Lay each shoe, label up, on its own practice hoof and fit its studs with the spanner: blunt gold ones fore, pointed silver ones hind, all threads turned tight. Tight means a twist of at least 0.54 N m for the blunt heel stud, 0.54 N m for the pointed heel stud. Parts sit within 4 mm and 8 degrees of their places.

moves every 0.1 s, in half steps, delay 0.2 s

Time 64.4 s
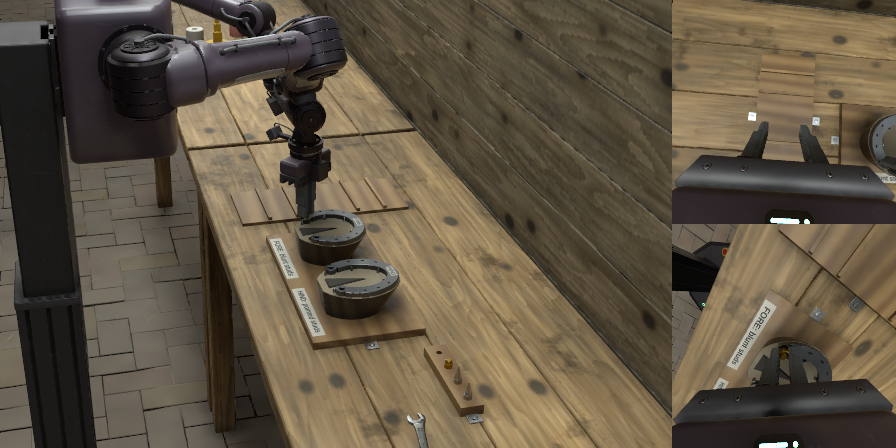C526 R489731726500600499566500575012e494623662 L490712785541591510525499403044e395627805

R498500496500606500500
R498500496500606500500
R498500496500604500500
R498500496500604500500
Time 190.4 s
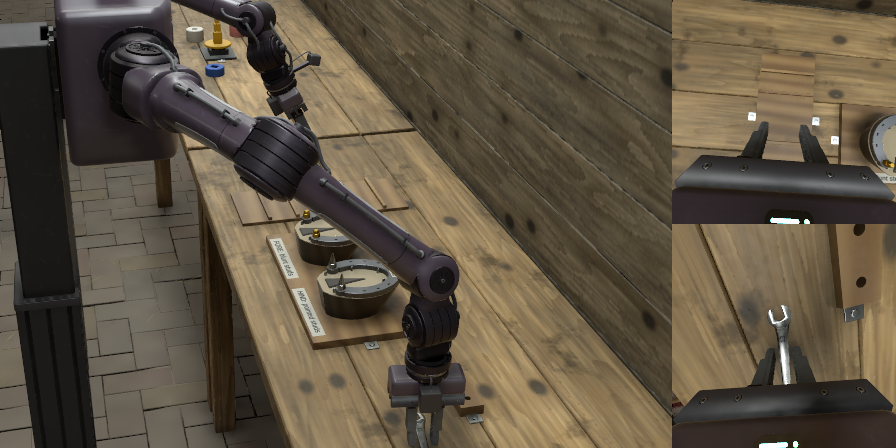C526 R539753572500600500600500509017e483632568 L490712784541591510525499403044e395627805

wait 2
R496498500
R496486500
R496468502500496500500
R495444516500486500500
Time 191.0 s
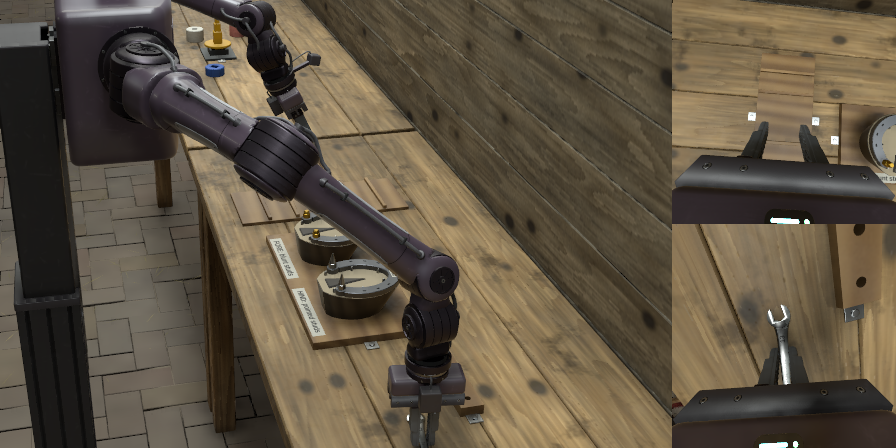C526 R539753572500600500600500509013e483632568 L490712784541591510525499403044e395627805

R492426533500478500500
R488418553500470500500
R485416567500466500500
R486422577500466500500
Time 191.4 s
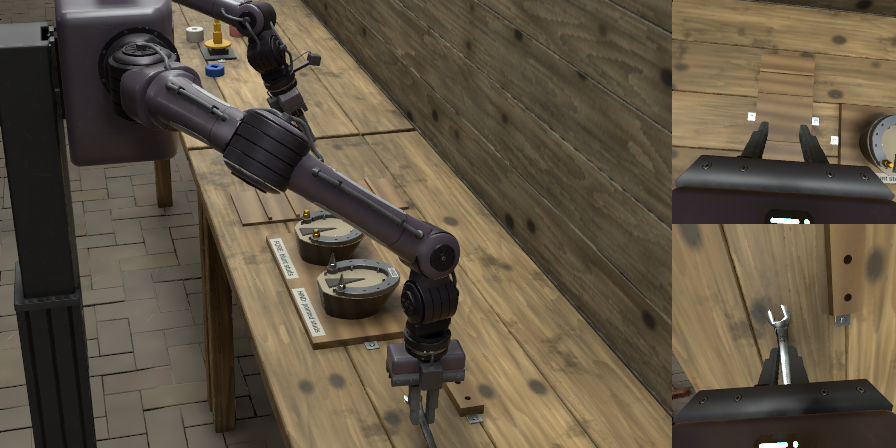C526 R538742575500600500598500518013e479627564 L490712784541591510525499403044e395627805

R484434585500466502500
R483456596498466502500
R484476605500466500500
R482492608500466500500
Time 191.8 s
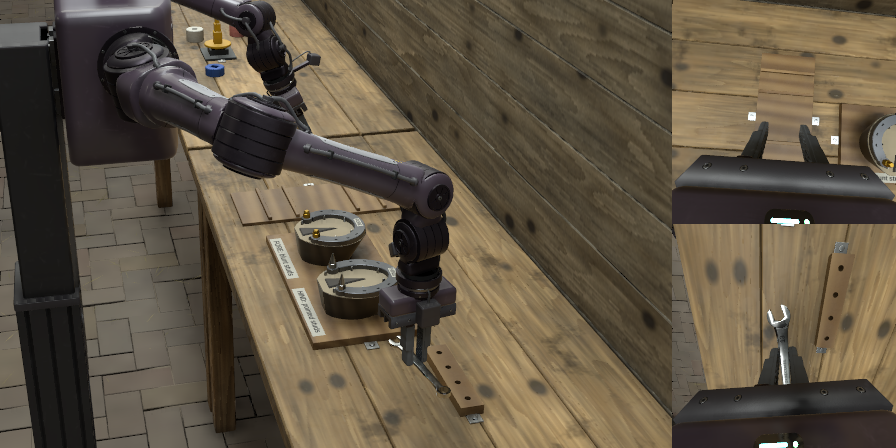C526 R535725592500600500590500543013e476621562 L490712784541591510525499403044e395627805

R482498610500466500500
R482502610500466500500
R484502607502466500500
R484502605502466500500
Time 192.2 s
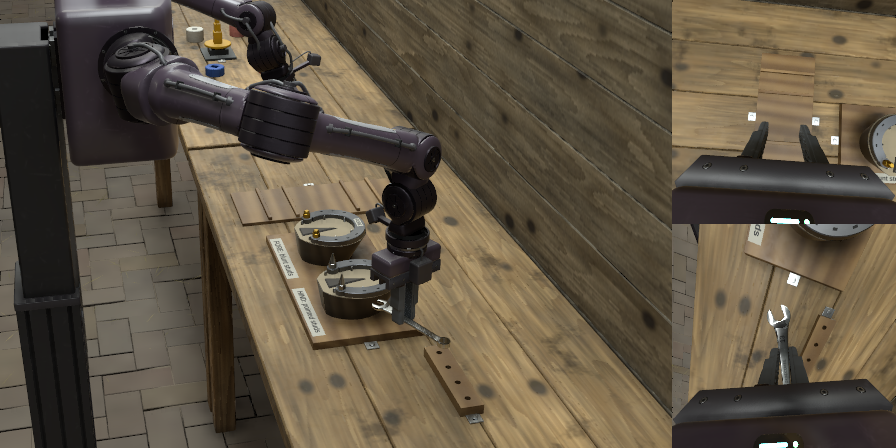C526 R532723616500600499576501565013e485619570 L490712784541591510525499403044e395627805

R483502599500466500500
R484510583500468500500e539494569
R485520563500470500500e533482570
R487530535502478500500e522484555
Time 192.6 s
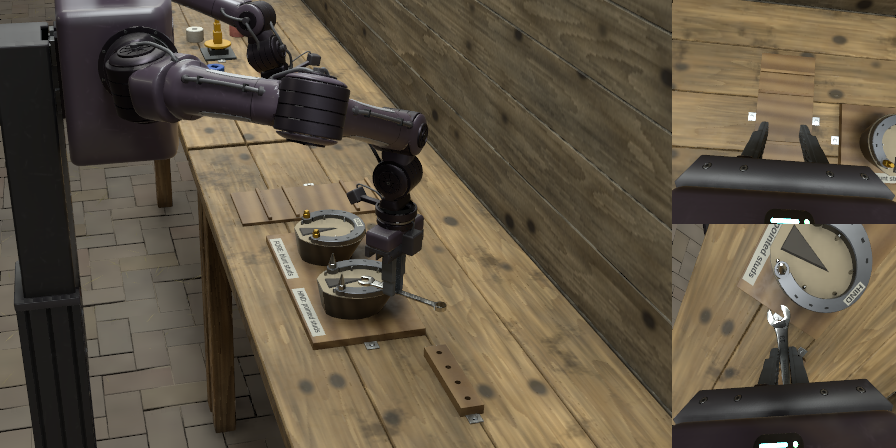C526 R529723639500600499556501583013e495619583 L490712784541591510525499403044e395627805

R487536513502488500500e512500531
R490528501e507506520
R496516496e505508512
hold
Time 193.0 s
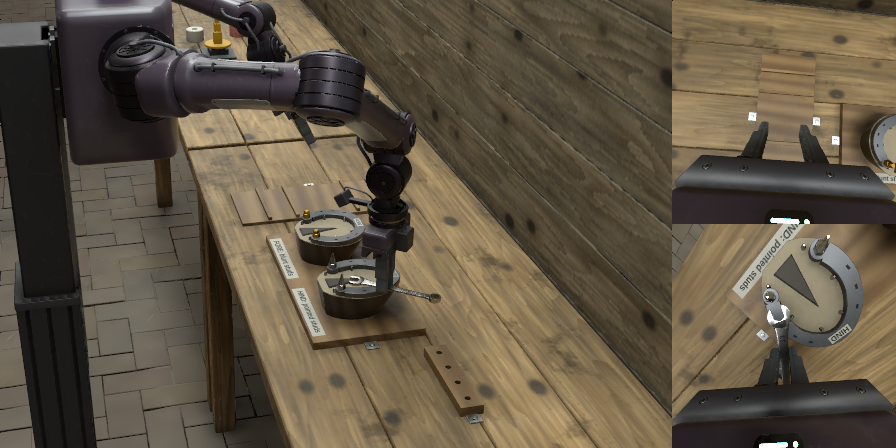C526 R526730649500600499541501591013e500617594 L490713785541591510525499403044e395627805

R498500498
hold
hold
hold
hold
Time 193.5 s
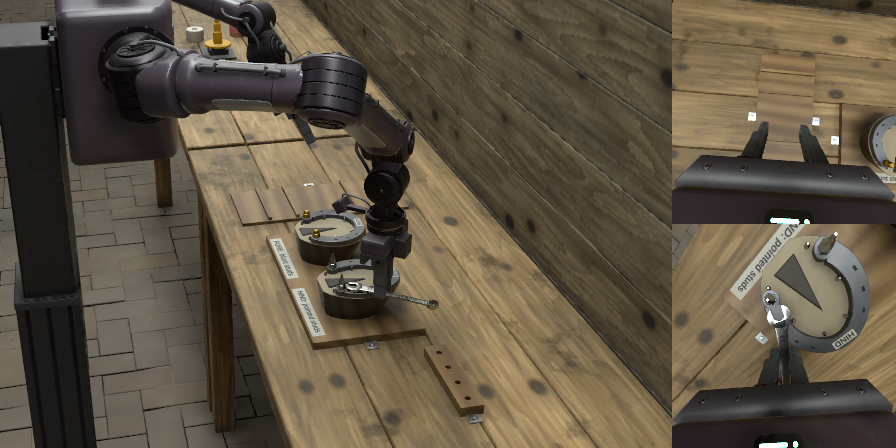C526 R526732649500600500541500591013e500618595 L490712785541591510525499403044e395627805

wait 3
R500500496
R500500494
hold
R498498498
hold
hold
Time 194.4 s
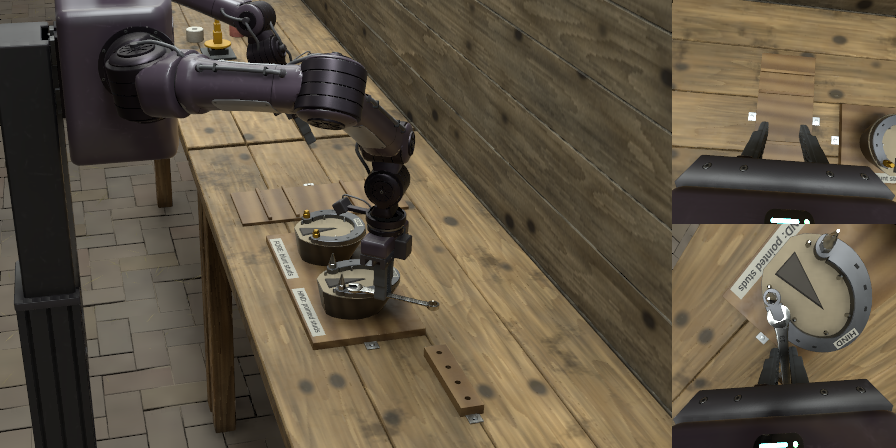C526 R526733649500600500541500591013e500618594 L490712785541591510525499403044e395627805

R492496497500502500500
R488494495500506500500
R486496495
R486498497
R486498499
